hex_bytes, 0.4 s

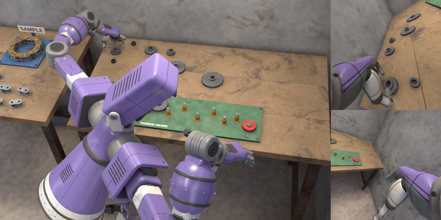R 125 1083 735, 0 100 0, 88 0 47, 96, tips 15 -12 123, 21 106 124, 4 106 125, -13 107 122. L -340 1355 1667, 0 100 0, -95 0 -32, 26, tips 17 -18 107, 16 -75 107, 6 -44 74, -10 -40 66. Base. Camera 1390, -5 74 67, 100 6 0

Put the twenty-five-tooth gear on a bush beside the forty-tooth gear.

8008008008008008000008008008008008008008008008008008008007F67FD84980080182BBAD800800800800800800800800800800800800800800800
